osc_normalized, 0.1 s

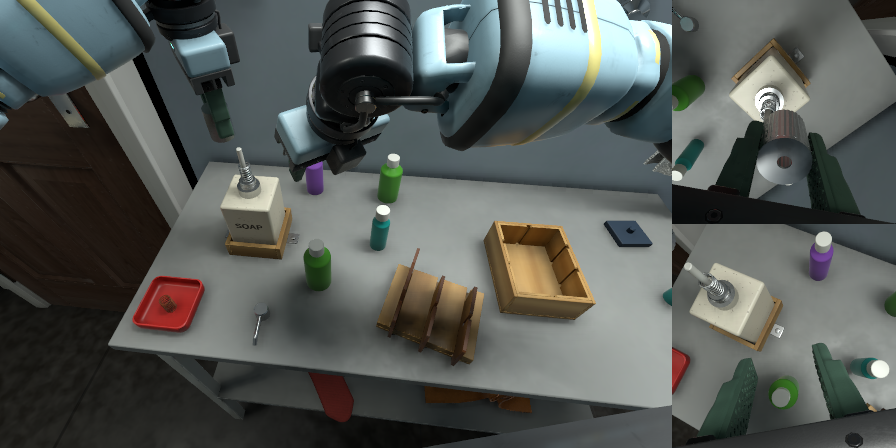R 542 -32 232, 46 18 -87, 39 -92 1, 46. L 623 95 260, 4 -1 -100, 93 37 4, 34. Base. Head -8 50. Camera 192 -11 523, 64 -9 -77, -14 -99 0

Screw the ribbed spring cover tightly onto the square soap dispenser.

[-0.012, -0.019, -0.025, 0.003, -0.005, -0.001, 0.17, -0.012, -0.032, -0.044, -0.003, 0.019, 0.000, 0.99, 0.000, 0.000, 0.000, 0.000, 0.000]
